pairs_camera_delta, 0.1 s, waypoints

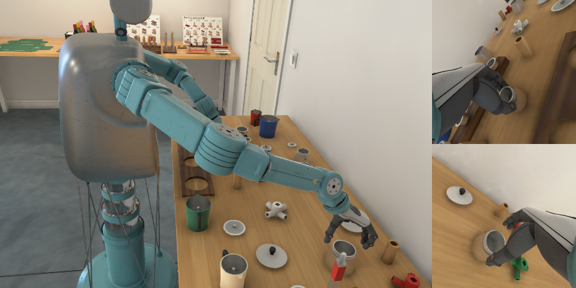R 358 265 893, -5 88 48, 100 8 -4, 84, tips 15 -3 125, 21 97 126, 4 97 125. L 37 52 1343, -5 88 48, -91 -23 34, 38, tips 15 -18 125, 21 -71 126, 4 -71 126. Base. Camera 1532, 5 -88 -48

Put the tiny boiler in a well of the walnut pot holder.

R: position x=+0 y=-1 z=+1 rotation rx=-0.1 ry=-0.1 rz=+0.0 thumb thumb_x=+0 thumb_y=+0 thumb_z=+0 index index_x=+0 index_y=+0 index_z=+0 middle middle_x=+0 middle_y=+0 middle_z=+0 | L: position x=+0 y=+0 z=+0 rotation rx=+0.1 ry=-0.3 rz=+0.1 grip=-15 thumb thumb_x=+1 thumb_y=-8 thumb_z=-1 index index_x=+0 index_y=+4 index_z=-1 middle middle_x=+0 middle_y=+1 middle_z=+0 | base forward=+0 left=+0 turn_left=+0.0
